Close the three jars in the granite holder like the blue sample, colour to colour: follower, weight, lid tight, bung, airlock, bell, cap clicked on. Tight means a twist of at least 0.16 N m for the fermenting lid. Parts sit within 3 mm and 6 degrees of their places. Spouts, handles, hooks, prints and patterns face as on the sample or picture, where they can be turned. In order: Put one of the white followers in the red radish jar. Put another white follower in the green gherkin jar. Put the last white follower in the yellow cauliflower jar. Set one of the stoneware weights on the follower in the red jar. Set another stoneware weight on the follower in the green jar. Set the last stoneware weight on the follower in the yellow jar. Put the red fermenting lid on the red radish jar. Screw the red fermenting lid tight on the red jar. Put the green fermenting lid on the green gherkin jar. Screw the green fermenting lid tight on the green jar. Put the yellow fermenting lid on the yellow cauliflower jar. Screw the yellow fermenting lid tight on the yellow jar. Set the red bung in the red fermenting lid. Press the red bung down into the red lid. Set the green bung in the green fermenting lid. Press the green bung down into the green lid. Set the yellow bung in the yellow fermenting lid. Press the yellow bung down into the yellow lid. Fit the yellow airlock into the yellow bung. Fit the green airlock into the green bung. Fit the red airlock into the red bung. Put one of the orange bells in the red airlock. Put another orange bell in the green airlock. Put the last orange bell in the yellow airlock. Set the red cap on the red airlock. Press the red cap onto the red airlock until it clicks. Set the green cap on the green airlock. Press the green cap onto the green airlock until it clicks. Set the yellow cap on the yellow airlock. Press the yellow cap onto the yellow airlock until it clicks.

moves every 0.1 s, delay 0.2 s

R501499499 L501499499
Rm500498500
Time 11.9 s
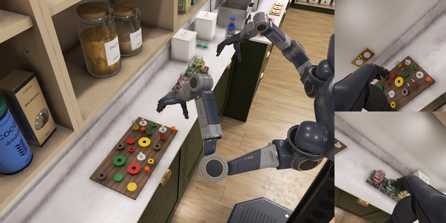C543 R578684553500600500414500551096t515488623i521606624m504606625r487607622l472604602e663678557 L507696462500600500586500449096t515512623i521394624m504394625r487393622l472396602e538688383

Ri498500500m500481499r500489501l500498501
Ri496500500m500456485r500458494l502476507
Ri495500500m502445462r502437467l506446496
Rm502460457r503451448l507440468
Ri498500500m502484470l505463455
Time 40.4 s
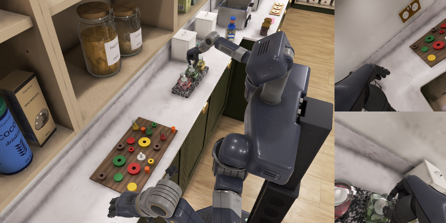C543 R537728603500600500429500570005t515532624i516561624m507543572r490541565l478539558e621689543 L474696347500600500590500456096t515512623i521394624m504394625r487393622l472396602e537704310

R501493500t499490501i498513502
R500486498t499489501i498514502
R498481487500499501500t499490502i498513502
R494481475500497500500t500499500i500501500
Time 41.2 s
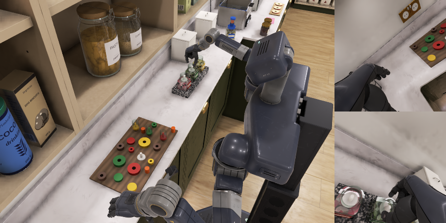C543 R533720591500600500425500566017t515525625i514570626m507543574r490540566l479539559e624686542 L474696347500600500590500456096t515512623i521394624m504394625r487393622l472396602e537704310

R487505449499493500500t500501500e501505499
R486505449499493500500e496503501
R486505448500493500500e494501502
R486505449500493500500e491502503
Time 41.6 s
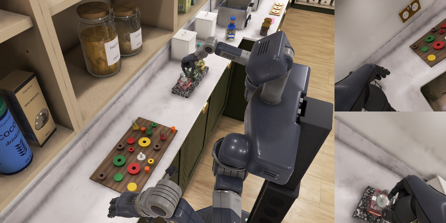C543 R527723568500600500418500558012t515527624i515566625m507543574r490540566l479539559e625688542 L474696347500600500590500456096t515512623i521394624m504394625r487393622l472396602e537704310

R485505449499493500500e486502505
R484505449499493500500e482500507
R483504450500493500500
R482504451500493500500
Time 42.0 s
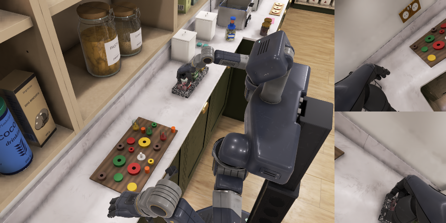C543 R520725545500600500413500549012t515528624i515566625m507543574r490540566l479539559e619688544 L474696347500600500590500456096t515512623i521394624m504394625r487393622l472396602e537704310

R481505451500493500500e465501507
R480505451500493500500e460499506
R479505452499493500500e458501504
R478505453499493500500e455502501
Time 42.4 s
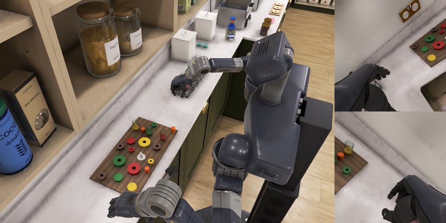C543 R511727522500600501408500539012t515528624i515566625m507543574r490540566l479539559e603689547 L474696347500600500590500456096t515512623i521394624m504394625r487393622l472396602e537704310

R477504453500493500500e451500498
R477505453500493500500e450500494
R476505454500493501500e450501489
R474504454500493501500e450502485
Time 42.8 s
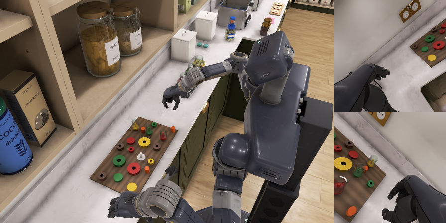C543 R501730501500600500404500529012t515528624i515566625m507543574r490540566l479539559e582689546 L474696347500600500590500456096t515512623i521394624m504394625r487393622l472396602e538704310

R474504455500493500500e451502481
R474505455500493500500e454501478
R473505455499493501500e457500475
R473504456499493501500e460501472
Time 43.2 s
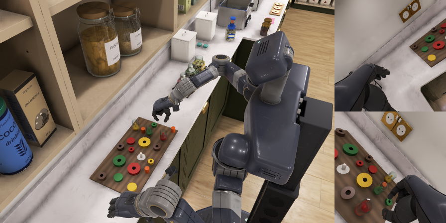C543 R488732481500600501402500518012t515528624i515566625m507543574r490540566l479539559e559689537 L474696347500600500590500456096t515512623i521394624m504394625r487393622l472396602e538704310

R473504457500493500500e463500471
R474505457500493501500e465500467
R476505460500494501500e471501469
R480506466500495501500e477502472
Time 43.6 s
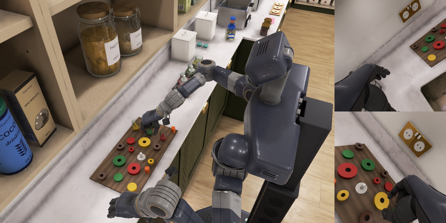C543 R474735458500600500400500506012t515528624i515566625m507543574r490540566l479539559e542689524 L474696347500600500590500456096t515512623i521394624m504394625r487393622l472396602e538704310

R488509479499497501500
R496512492
R500507499
hold
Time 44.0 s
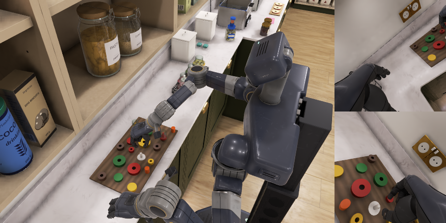C543 R468738448500600500400500501012t515528624i515566625m507543574r490540566l479539559e536691516 L473696347500600500590500456096t515512623i521394624m504394625r487393622l472396602e537704310

hold
hold
hold
hold
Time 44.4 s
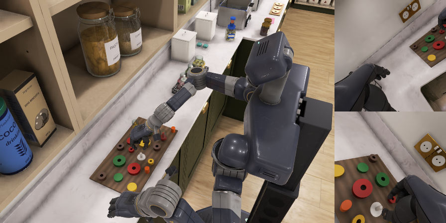C543 R467740448500600500400500501012t515528624i515566625m507543574r490540566l479539559e536691516 L474696347500600500590500456096t515512623i521394624m504394625r487393622l472396602e537704310

R502499502
hold
hold
hold
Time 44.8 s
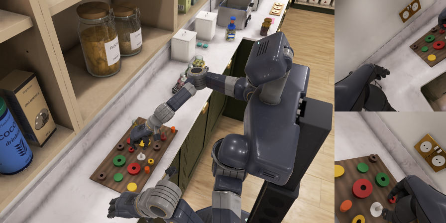C543 R467740448500600500400500501012t515528624i515566625m507543574r490540566l479539559e536691516 L474696347500600500590500456096t515512623i521394624m504394625r487393622l472396602e537704310

R502504501
R503510501
R503518501
R502522501
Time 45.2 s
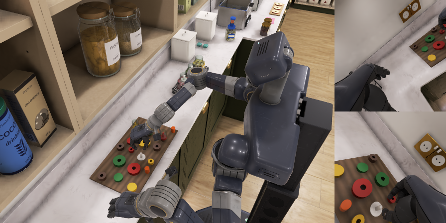C543 R468741448500600500400500501012t515528624i515566625m507543574r490540566l479539559e536692516 L474696347500600500590500456096t515512623i521394624m504394625r487393622l472396602e537704310

R502518501e501506498
R501511500t500504500i500497500
R501505500t500505500i500496500
Ri500496500
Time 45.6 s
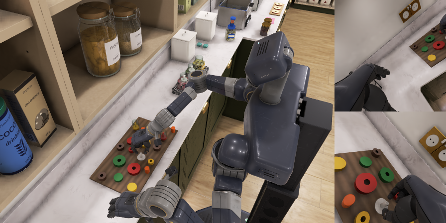C543 R468749448500600500400500501012t515528624i515566625m507543574r490540566l479539559e537696516 L474696347500600500590500456096t515512623i521394624m504394625r487393622l472396602e538704310

Rt500504500i500496500
Rt500504500i500496500
Rt500504500i501495500
Rt500505500i501495500
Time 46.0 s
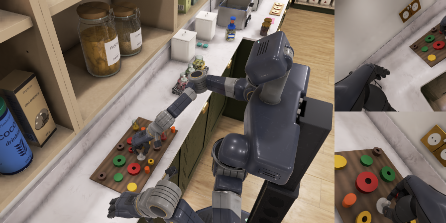C543 R468750448500600500400500501004t515533624i515561625m507543574r490540566l479539559e537696516 L474696347500600500590500456096t515512623i521394624m504394625r487393622l472396602e538704310

Rt500502499i500498499
Rt501506498i501494498m500500499r500500499l500500499
Rt501510496i501490496m500500497r500500497l500500497
Rt501511496i502489496l501500497
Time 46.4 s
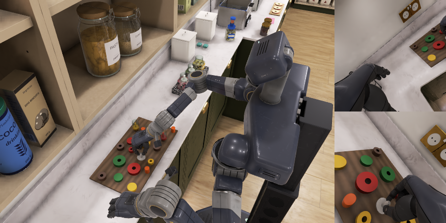C543 R468750448500600500400500501001t515535625i516559626m507543574r490540566l479539559e537696516 L474696347500600500590500456096t515512623i521394624m504394625r487393622l472396602e538704310

Rt501511496m500500497r500500497
R502493501m500500497r500500497l501501498
R502485501m500500497l500500498
R503473503m500500497r500500497l500500498
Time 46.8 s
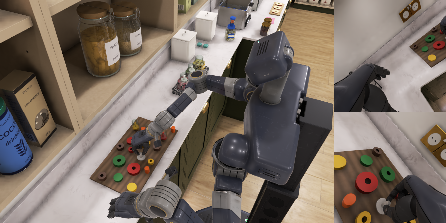C543 R468750448500600500400500501000t516536624i516558625m507544570r490540562l479539556e537696516 L474696347500600500590500456096t515512623i521394624m504394625r487393622l472396602e538704310

R505464508500501500500m500500497l500500498
R509463518500503500500m500500497r500501497l500501498e505480513
R514467528500504499500e512481520
R519477539500505499500m500500497r500501498l500501498e522489527
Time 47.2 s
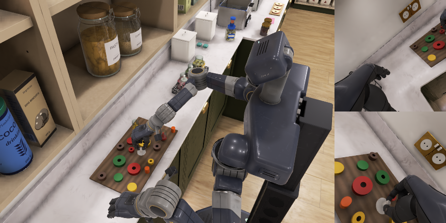C543 R470735452499600500400499503000t516536624i516558625m507544566r490540559l479540553e538689519 L474696347500600500590500456096t515512623i521394624m504394625r487393622l472396602e538704310

R522486546500507500500e530495531
R523491548500507500500e534499530
R523493548500507500500m500501499r500501499l500501499e536500527
R523494548500507500500e539500525
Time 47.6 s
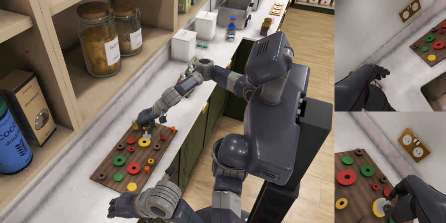C543 R477728469500600500401500512000t516536624i516558625m507544563r490541557l478541551e551686532 L474696347500600500590500456096t515512623i521394624m504394625r487393622l472396602e537704310

R523494549501507500500e540499522
R524494549501508499500r499502499e541500519
R524494549500508499500e543500516
R523494549500507500500e544499513
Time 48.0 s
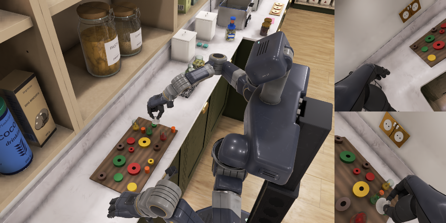C543 R487726490499600500403499523000t516536624i516558625m507545562r490542556l478542551e570686543 L474696347500600500590500456096t515512623i521394624m504394625r487393622l472396602e537704310

R523494548500507500500e544502510
R523493548500507500500e542502506
R523494548500507500500e540500503
R523494548500508500500e538500501
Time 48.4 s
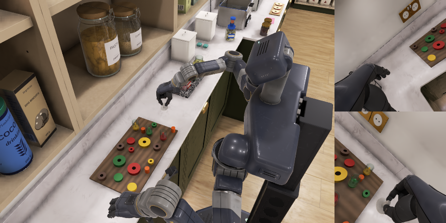C543 R497723512500600500406500534000t516536624i516558625m507545562r490543556l478542550e590687547 L474696347500600500590500456096t515512623i521394624m504394625r487393622l472396602e538704310

R523494549500508500500e536500499
R523494549500507499500e531501497
R523494548501507499500e528501496
R523494548501508500500e525500495
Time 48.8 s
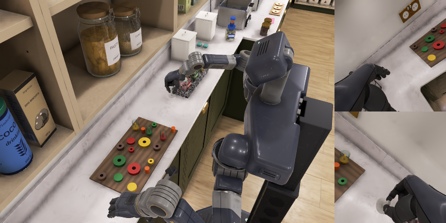C543 R507720534500600500410500544000t516536624i516558625m507545562r490543556l478542550e606687547 L474696347500600500590500456096t515512623i521394624m504394625r487393622l472396602e537704310

R523494548500508500500e524500495
R523494548500507500500e521499495
R522493548500507500500e517499496
R522493548501508500500e512497497
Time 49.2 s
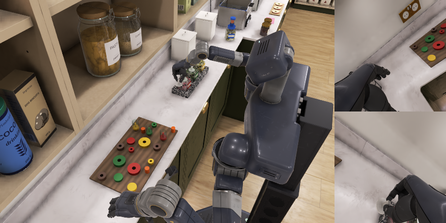C543 R518718556500600500416500554000t516536624i516558625m507545562r490543556l478542550e617687544 L474696347500600500590500456096t515512623i521394624m504394625r487393622l472396602e538704310

R523494548501508500500e511497497
R523493548500507500500e507497498
R523493547500507500500e504496499
R523494548501508500500e502494500
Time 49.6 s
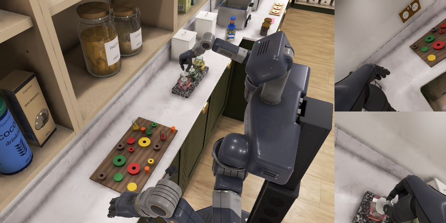C543 R527715578500600500423500564000t516536624i516558625m507545562r490543556l478542550e621686543 L474696347500600500590500456096t515512623i521394624m504394625r487393622l472396602e537704310

R523494548501508500500
R523493547500507500500
R522493547501507500500
R522494548501507500500e489490504
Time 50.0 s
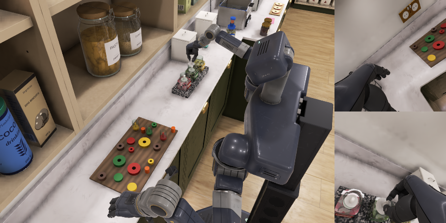C543 R538712599500600500431500572000t516536624i516558625m507545562r490543556l478542550e620684544 L474696347500600500590500456096t515512623i521394624m504394625r487393622l472396602e537704310

R523495547501508500500e486489505
R520502541501507500500e485495504
R516510532501505500500e486499504
R510514519501503500500
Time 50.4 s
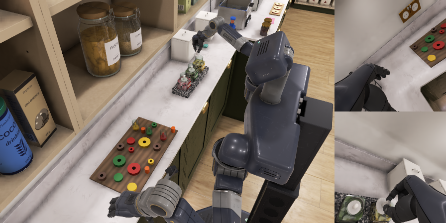C543 R547711620500600500439500579000t516536624i516558625m507545562r490543556l478542550e614680546 L474696347500600500590500456096t515512623i521394624m504394625r487393622l472396602e537704310

R504513506
R501508500
hold
hold
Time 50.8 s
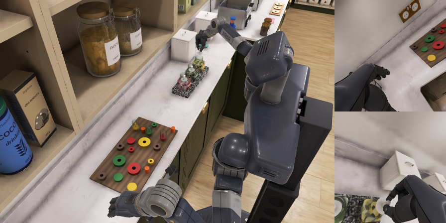C543 R551716628500600500442500581000t516536624i516558625m507545562r490543556l478542550e612682546 L474696347500600500590500456096t515512623i521394624m504394625r487393622l472396602e537704310

hold
hold
hold
R500499498
Rt502510497i501489496
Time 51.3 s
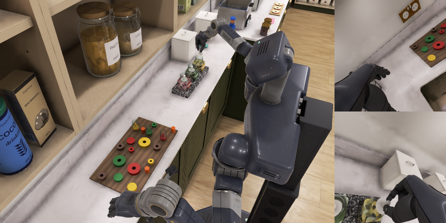C543 R550717628500600501442500582000t516536624i516558625m507545562r490543556l478542550e612682546 L474696347500600500590500456096t515512623i521394624m504394625r487393622l472396602e537704310

R501499498
hold
hold
hold
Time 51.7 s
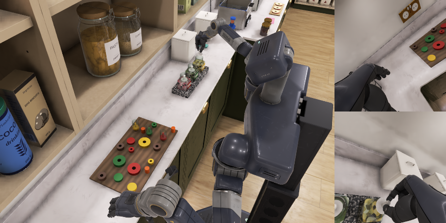C543 R550717627500600501442500582000t516536624i516558625m507545562r490543556l478542550e613682546 L474696347500600500590500456096t515512623i521394624m504394625r487393622l472396602e537704310

R501502499
R501506500499500500500
R502508500
R501508499
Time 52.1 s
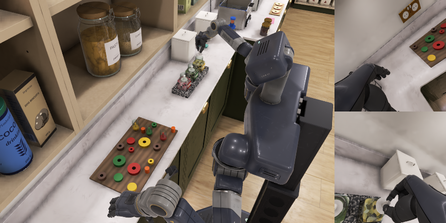C543 R551718627500600500442500582000t516536624i516558625m507545562r490543556l478542550e612683546 L474696347500600500590500456096t515512623i521394624m504394625r487393622l472396602e537704310

R501508499
R501509499
R501511499
R501512499
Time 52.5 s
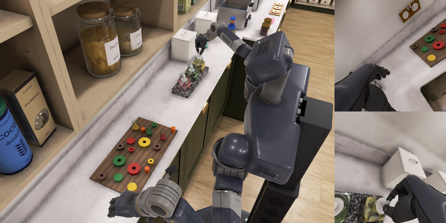C543 R551723627500600500442500582000t516536624i516558625m507545562r490543556l478542550e612685546 L474696347500600500590500456096t515512623i521394624m504394625r487393622l472396602e537704310

R501511499
R501509499
R500505499t500510497
Rt500508498i501492498
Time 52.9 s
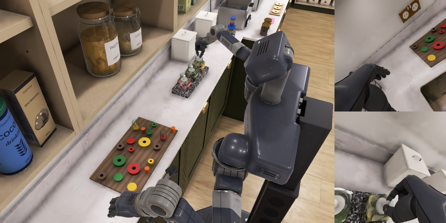C543 R551728627500600500442501582000t516536624i516558625m507545562r490543556l478542550e613688545 L474696347500600500590500456096t515512623i521394624m504394625r487393622l472396602e537704310

Rt500503499i500497499
R501499499t500499500i500501500
Rt501498500i500502500
Rt501497500i500503500
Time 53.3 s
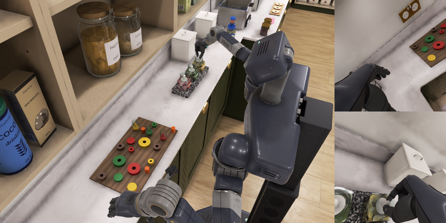C543 R550728627500600500442500582002t516535624i516560625m507545562r490543556l478542550e613688545 L474696347500600500590500456096t515512623i521394624m504394625r487393622l472396602e537704310

Rt500497500
hold
Ri499502500
Ri499503500
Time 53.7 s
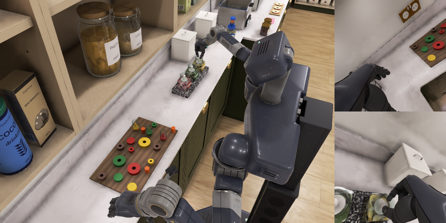C543 R551728627500600500442500582005t516532624i516561625m507545562r490543556l478542550e613688545 L474696347500600500590500456096t515512623i521394624m504394625r487393622l472396602e537704310

hold
Rt500499500
Ri499504501
hold
R501498500t500496500i499507501m500500502r500499501l500499501
R501493500t499495500i499508501r500499502l501497503
